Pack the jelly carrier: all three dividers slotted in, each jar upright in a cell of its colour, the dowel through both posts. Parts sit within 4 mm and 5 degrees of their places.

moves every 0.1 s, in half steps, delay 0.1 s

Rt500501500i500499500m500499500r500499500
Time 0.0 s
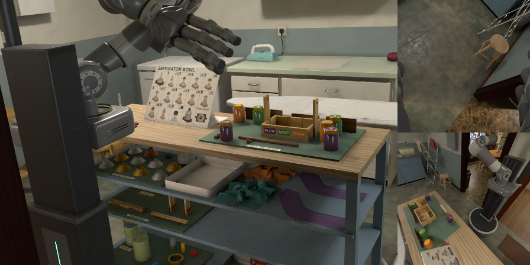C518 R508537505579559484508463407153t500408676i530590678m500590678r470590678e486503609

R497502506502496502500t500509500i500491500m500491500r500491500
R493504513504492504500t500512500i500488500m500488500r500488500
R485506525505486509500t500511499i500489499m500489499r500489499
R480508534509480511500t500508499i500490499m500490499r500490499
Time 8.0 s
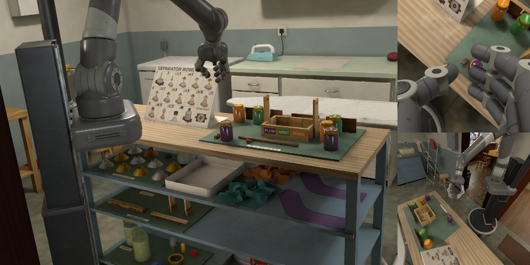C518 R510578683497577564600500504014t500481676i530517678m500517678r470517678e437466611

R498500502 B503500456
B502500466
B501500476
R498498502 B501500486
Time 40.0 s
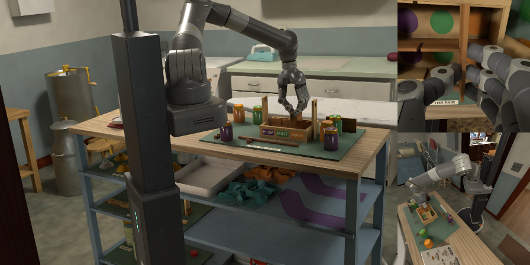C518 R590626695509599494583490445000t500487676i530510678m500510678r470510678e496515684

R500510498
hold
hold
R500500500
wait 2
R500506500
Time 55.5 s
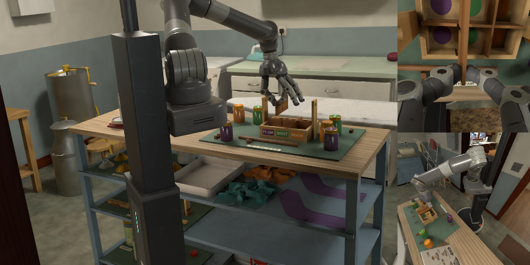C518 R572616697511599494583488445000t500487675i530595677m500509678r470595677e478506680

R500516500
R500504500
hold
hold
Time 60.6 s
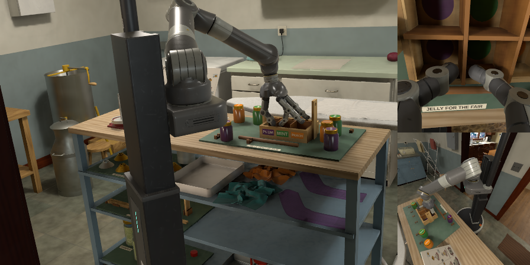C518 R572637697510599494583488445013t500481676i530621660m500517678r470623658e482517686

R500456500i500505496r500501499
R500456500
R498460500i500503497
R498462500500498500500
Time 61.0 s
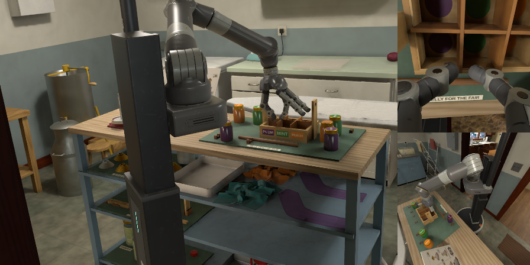C518 R572628697511599494583488445013t500481676i530625657m500517678r470625657e480511683

R494462499502496498500e485478486
R488462499504494498500t500496500m500504500e480472482
R478462500508488497500t500488500m500512500e475460473
R470464499510482497500t500480500m500520500
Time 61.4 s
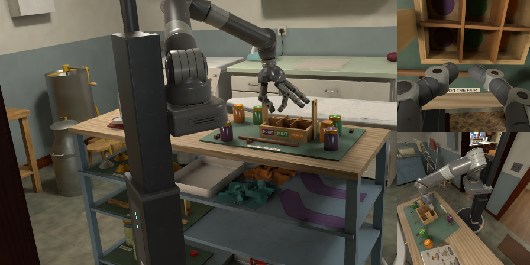C518 R570619697512599497585488448016t500480676i530625657m500518678r470625657e475504678

R462470496515476495500t500478500m500521500
R456478497519472494500
R450486497519472496500
R450492495519472496500
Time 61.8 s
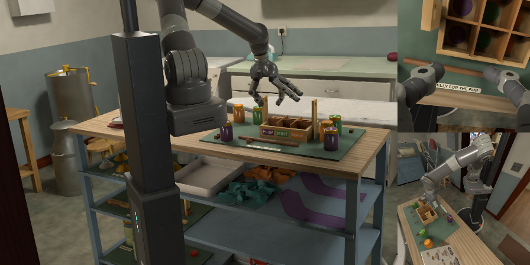C518 R561614697515598512593490464058t500458676i530625657m500540678r470625657e471489666

R452496497520470498500
R452498497520470500500
R452500495520470500500e536450439
R452502495520470500500
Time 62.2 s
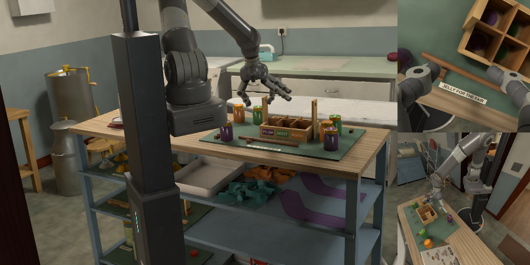C518 R552613697513595527598492482062t500456676i530625657m500541678r470625657e475479655

R452502497520470502500
R456500497520470504500
R458500498517472506500
R458502498517474506500
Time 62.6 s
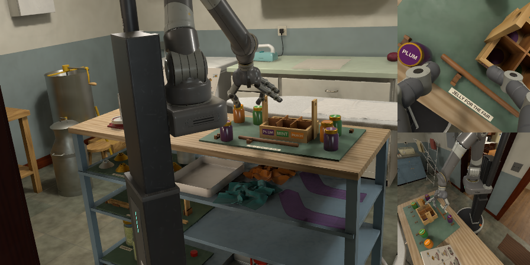C518 R540613696502589545600494506062t500456676i530625657m500541678r470625657e485471644

R460504498517474506500
R462506498517472506500
R460510498517472508500
R460514500515472508500
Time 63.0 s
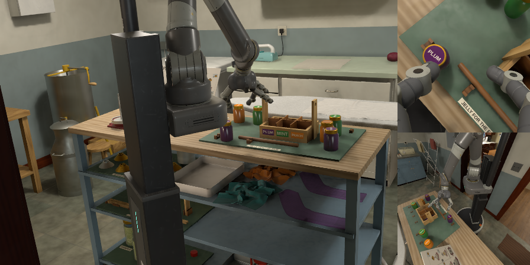C518 R531614696489583555597496525062t500456676i530625657m500541678r470625657e490472645

R460524498515472510500
R464534498515474510500
R478538500509484507500
R488534499504492504500e522536542
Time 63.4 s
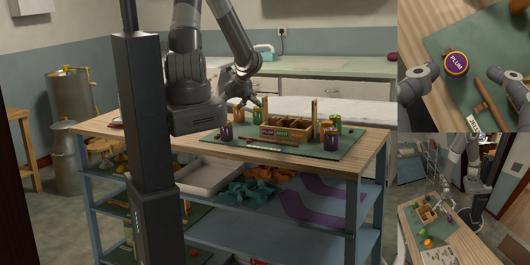C518 R523618696475576560591497542062t500456676i530625657m500541678r470625657e497477652

R494520497e509524527
hold
hold
hold
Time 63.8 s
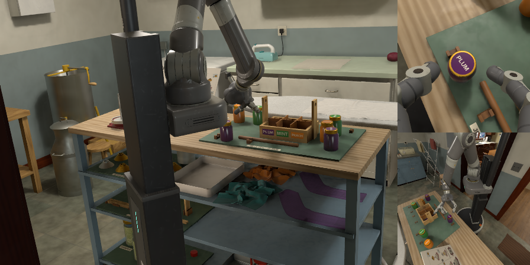C518 R522623696471575560589498545062t500456676i530625657m500541678r470625657e499482658

R495516508
R492532515
R492538519
R492538517502500500500
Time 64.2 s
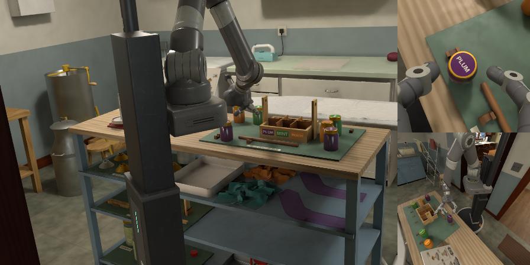C518 R521626697471575560589498545062t500456676i530625657m500541678r470625657e500485662

R491534513
R493526511
R497514506
hold
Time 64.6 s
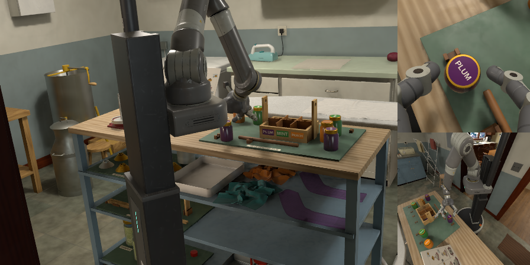C518 R519634701471574560589498545062t500456676i530625657m500541678r470625657e501492668

hold
R500498500t500505500m500496500
Rt500512500m500488500
Rt500507498i500498502m500490498r500498502
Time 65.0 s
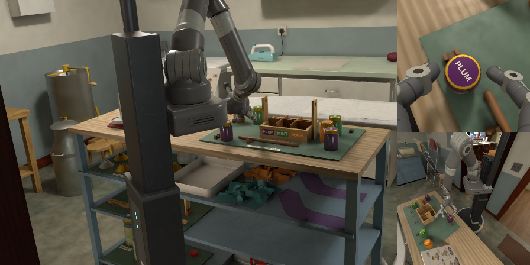C518 R519634701471574561589498545062t500456676i530625657m500541678r470625657e501492668

Rt500503500i500500501m500498500r500500499
Rt500503499m500497499r500500499
Rt500513497i500497503m500482495r500498502
Rt500523493i500494505m500467488r500497503
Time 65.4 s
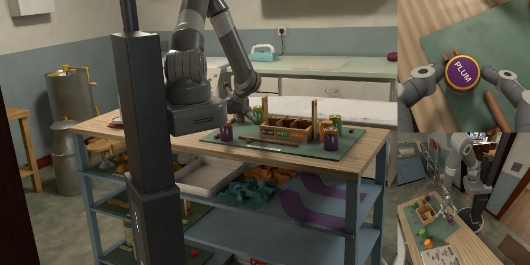C518 R519634701471574561589498545045t500464676i530624657m500532677r470621660e501492668

Rt500527490i500491507m500462484r500494505
R500498498t500526491i500491507m500464485r500492507
R500486498t500525492i500492506m500465486r500491506
R500472500t500524493i500492505m500466487r500493505
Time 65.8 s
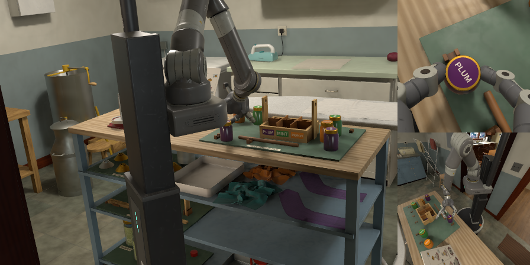C518 R519634701471574561589498545040t500467675i530616664m500529677r470616665e501492668

R500460500t500523493i500492505m500467487r500492505
R500454498t500522493i500492505m500468488r500492505
R500460500t500521494i500492505m500469489r500494503
R500472500i500492504m500470489r500495503
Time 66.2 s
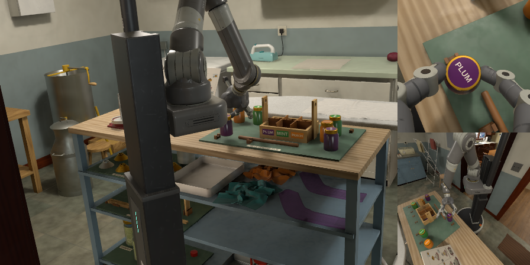C518 R519625701471574561589498545040t500467675i530605671m500530677r470605672e498483660

R500486500t500520494r500496502
R500494500i500496502m500471490r500495502
Rt500519494i500496502m500472490r500497501
Ri500496502r500497501
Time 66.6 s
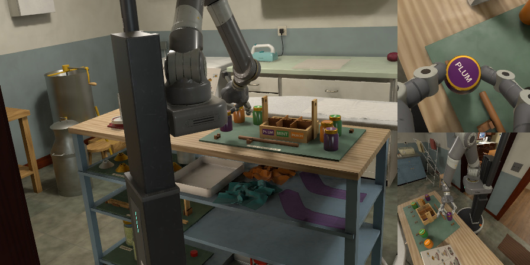C518 R519623701471574561589498545040t500467675i530598675m500530677r470599675e497482659

R500496498t500518495i500497501r500496501
R500480500m500473491e487488487
R500460500r500498501
R502436498
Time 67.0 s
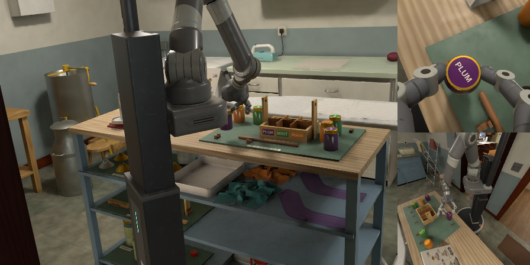C518 R519619701471574561589498545040t500467675i530594676m500530677r470594676e495479655

R512420499
R536420502500498500500
R562430502500496500500
R584456505500496500500
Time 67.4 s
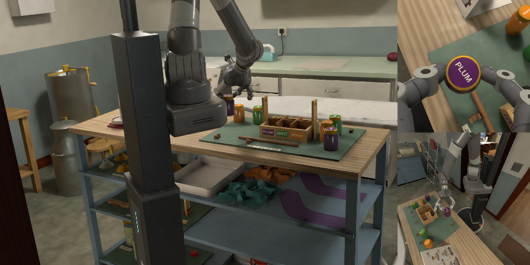C518 R526602701471574560589498546040t500467675i530595676m500530677r470595676e494469640

R598482504500494500500e537524532
R600500504
R596506506500496500500
R586510503500496500500
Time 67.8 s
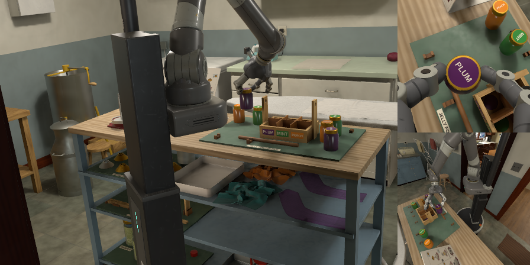C518 R545601702469574559587498549040t500467675i530595676m500530677r470595676e501474646

R572512501500496500500
R556514504
R544516503
R538518500502498498500e528528521
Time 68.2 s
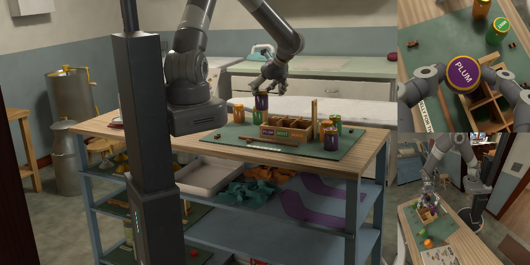C518 R561604703467575558586499551040t500467675i530595676m500530677r470595676e514483654

R534520499
R530528501500500500500
R528534501500500500500
R518536500
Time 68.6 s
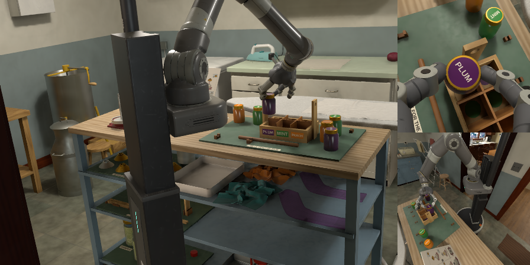C518 R567611704466574558585499552040t500467675i530595676m500530677r470595676e521490658

R510530499
R502516500
hold
hold
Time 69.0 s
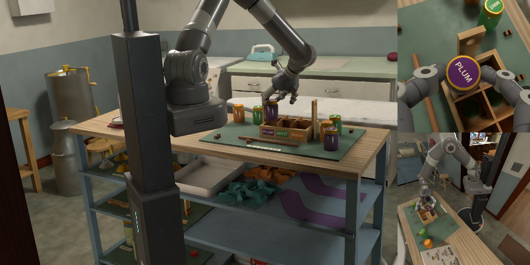C518 R569615704466574558585498552040t500467675i530595676m500530677r470595676e523493660

R500498498
hold
hold
R500510498t500517495m500474491
R498522498
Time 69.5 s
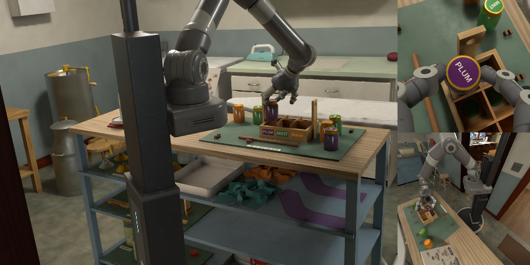C518 R569615704466574558585498552040t500467675i530595676m500530677r470595676e523493660

R498532500
R500538500
R500542498e514530520
R500542498
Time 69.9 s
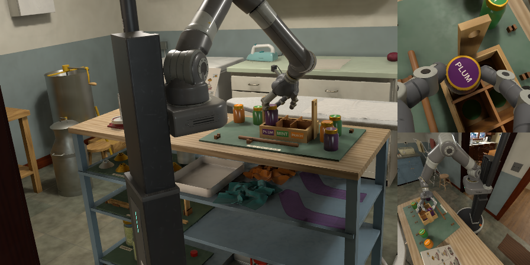C518 R569623704466574558585498552040t500467675i530595676m500530677r470595676e527499663

R500536500
R500528498
R500518498
R498514500
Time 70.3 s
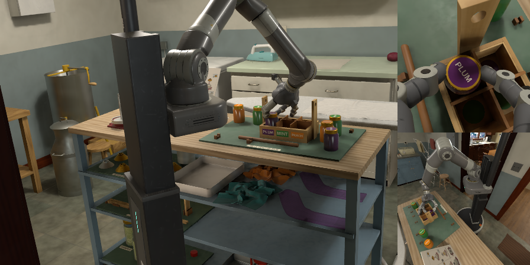C518 R569630703466574558585498552040t500467675i530595676m500530677r470595676e529503665

R500506500
hold
hold
hold
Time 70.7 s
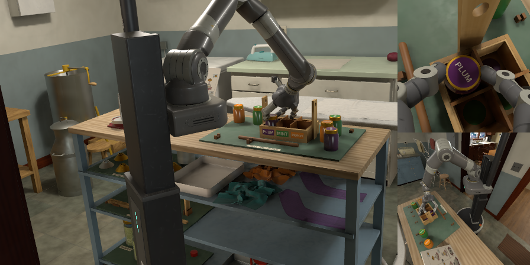C518 R569632703466574558585498552040t500467675i530595676m500530677r470595676e530504665

R500502500t500513497m500480494
Rt500504499m500493498
R500500498t500499500m500501500
Rt500498500m500502500
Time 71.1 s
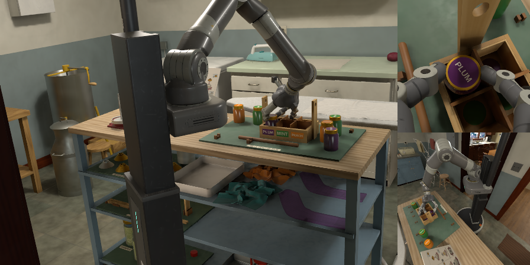C518 R569632703466574558585498552042t500466676i530595676m500530677r470595676e530504665

Rt500497500m500503500
Rt500497500m500503500
Rt500497500
Rt500498500i500510495m500502500r500510495
Ri500517491m500502500r500517491
Ri500517490r500520488
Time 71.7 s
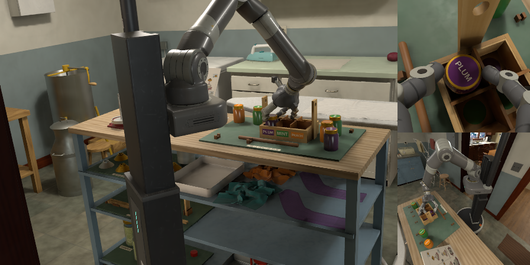C518 R569632703466574558585498552050t500462676i530603672m500535677r470603672e530504665

Rt500499500i500516489r500516489
Ri500514489r500514490
Ri500511492r500510492
R500496500i500507495m500501500
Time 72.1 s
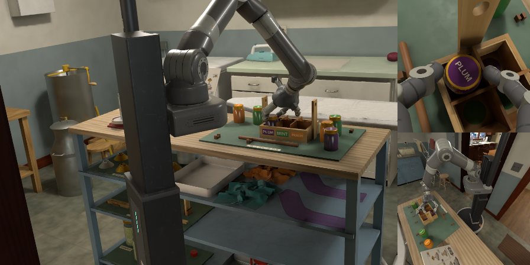C518 R569632703466574558585498552052t500461676i530621660m500536677r470622660e530504665

R500482500i500503497
R500462500t500495500i500501499m500505500r500502499
R498440500e473462485
R498424504498500500500i500504496
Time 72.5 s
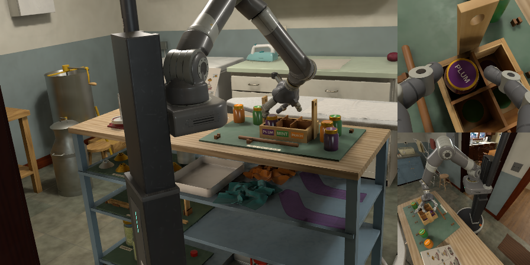C518 R569624703466574558585498552058t500458676i530622660m500539677r470625657e527499663

R496414518496506498500i500504496
R492410535494514497500
R484426557490522495500i500504496r500502498e414456497
R482450575487528493500i500503497
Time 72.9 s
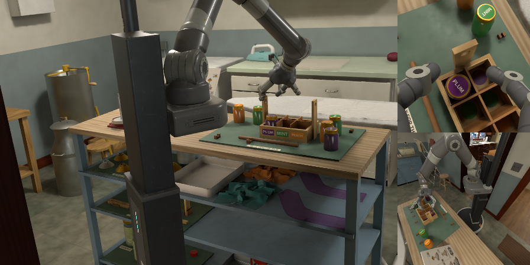C518 R568608709472577558589498545061t500457676i530622660m500541677r470623659e517489659

R479474584483530494500
R481486587483530494500
R483500585484532494500
R481512585484532494500r500503497e423538546
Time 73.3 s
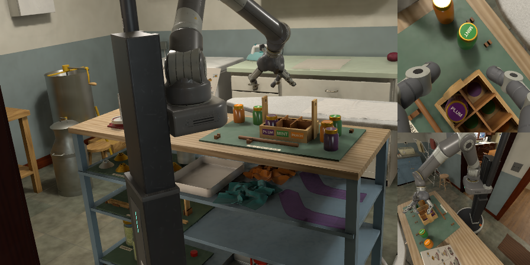C518 R564602727488585552597499524061t500457676i530621660m500541677r470623659e498486663

R481530585484530494500i500503497e428556555
R482548579484528496500e442568558
R488566559488522497500e462570552
R494576538494514497500i500503497e482564542
